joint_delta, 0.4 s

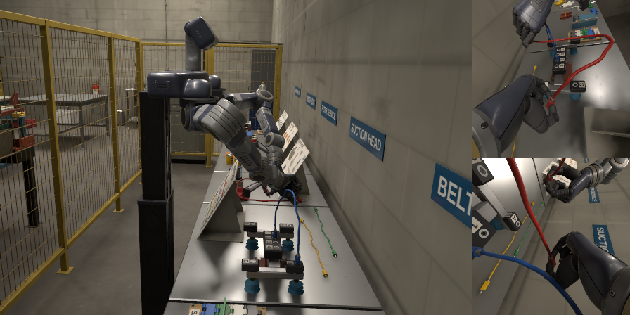R joints 67 92 -135 120 -45 -17 65, 436 -169 1087, 71 -4 -70, 11 99 6, 3, tips 18 34 107, 18 59 108, 6 45 62, -10 43 56, -22 41 51. L joints 39 87 -123 108 98 -26 0, 329 28 1045, -33 -9 -94, -45 89 7, 3, tips 18 -33 107, 19 -59 108, 7 -45 62, -10 -44 56, -22 -42 51. Torso joints 771. Base. Camera 253 -1519 1569, -3 97 -23, 100 4 2

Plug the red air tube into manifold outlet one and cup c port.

R439559544427584775603497t502521486i505480486m500500500r500500500l501499500 L490396532434615434360497t500490495i501510494m500499500r500500499l500500500 B500500500
